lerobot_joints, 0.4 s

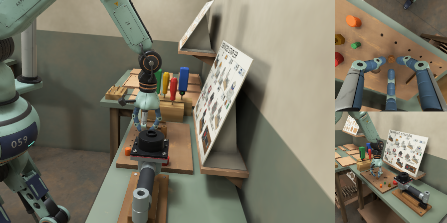R joints -24 34 105 -6 34 -76, 427 201 59, -1 -1 -100, -26 97 0, 29, tips 0 -22 147, 19 11 146, -19 11 147. Torso joints 279. Base. Camera 747 -571 466, -28 89 -37, 94 33 8
{"j1.pos": -24.1, "j2.pos": 34.5, "j3.pos": 105.3, "j4.pos": -5.8, "j5.pos": 33.8, "j6.pos": -76.4, "grip.pos": 20, "thumb_x.pos": 0.0, "thumb_y.pos": -22.4, "thumb_z.pos": 146.6, "index_x.pos": 19.1, "index_y.pos": 11.3, "index_z.pos": 146.5, "middle_x.pos": -19.3, "middle_y.pos": 11.2, "middle_z.pos": 146.7, "t1.pos": 278.5, "forward.pos": 0.0, "left.pos": 0.0, "turn_left.pos": 0.0}

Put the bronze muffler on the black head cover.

{"j1.pos": -24.1, "j2.pos": 35.6, "j3.pos": 104.9, "j4.pos": -6.0, "j5.pos": 33.1, "j6.pos": -76.2, "grip.pos": 20, "thumb_x.pos": 0.0, "thumb_y.pos": -22.6, "thumb_z.pos": 146.6, "index_x.pos": 18.8, "index_y.pos": 11.3, "index_z.pos": 146.5, "middle_x.pos": -19.6, "middle_y.pos": 11.2, "middle_z.pos": 146.5, "t1.pos": 278.5, "forward.pos": -0.1, "left.pos": 0.1, "turn_left.pos": 0.0}
